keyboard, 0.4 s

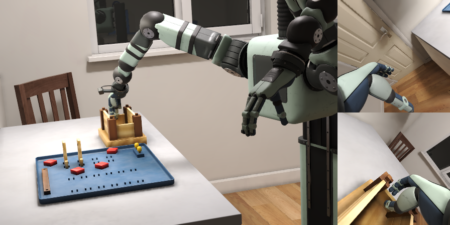R -242 476 2123, -5 100 3, -33 -5 94, 21, tips 10 22 104, 18 56 105, 4 57 105, -8 34 55. L 177 287 1104, 0 100 0, 86 0 50, 81, tips 13 10 103, 18 -89 104, 3 -89 105, -11 -90 102. Base. Camera 554, -1 22 98, 100 7 0

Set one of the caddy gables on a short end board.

R> a4 r56 s22 q5 x2 thumb -1 0 0
